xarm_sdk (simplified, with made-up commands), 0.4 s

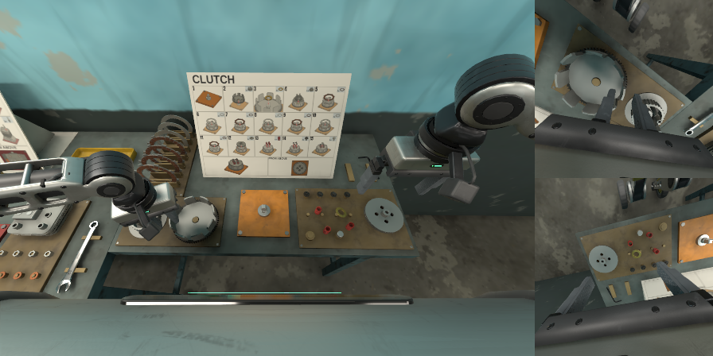R 304 -251 189, 0 0 -100, 1 100 0, 110. L 285 253 58, -1 0 -100, -37 93 0, 30. Base. Head 0 57. Camera 110 0 529, 54 0 -84, 0 -100 0
right.set_servo_cartesian([304.4, -250.8, 189.3, 179.9, -0.1, 179.3])
right.set_gripper_position(850)
left.set_servo_cartesian([284.5, 252.8, 57.7, 179.8, -0.3, -158.1])
left.set_gripper_position(233)
base.move(0.0, 0.0, 0.0)
head.move(-0.1, 57.3)

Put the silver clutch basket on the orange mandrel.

right.set_servo_cartesian([304.5, -250.8, 189.3, 179.9, -0.1, 179.3])
left.set_servo_cartesian([284.5, 252.8, 28.3, 179.9, -0.2, -158.1])
head.move(0.0, 57.2)
